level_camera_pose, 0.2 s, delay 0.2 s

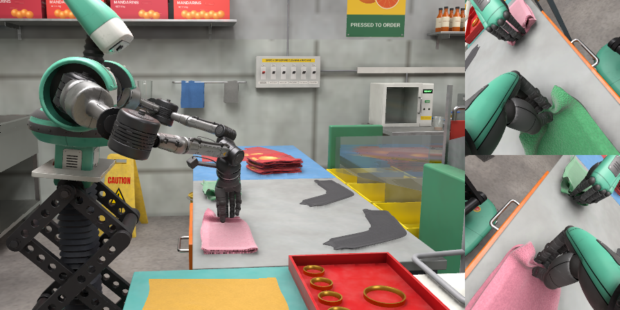R -30 422 1373, 1 99 -12, -9 12 99, 1, tips 16 32 124, 21 48 125, 4 48 126, -13 47 122, -28 49 109. L -32 422 1630, -1 100 10, -9 -10 99, 1, tips 16 -32 124, 21 -48 125, 3 -47 126, -12 -47 122, -28 -49 109. Base. Camera 1240, 0 17 99, 100 0 0
R492606593501599488491512599001t500500500i500500500m500500500r500500500l500500500 L492606658499600510491490599001t500500500i500500500m500500500r500500500l500500500 B500500500

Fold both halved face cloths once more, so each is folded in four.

R493591584500600496491504600000t505541480i497479489m501488493 L491591666499600503491497600000t504459480i497522488m502512493
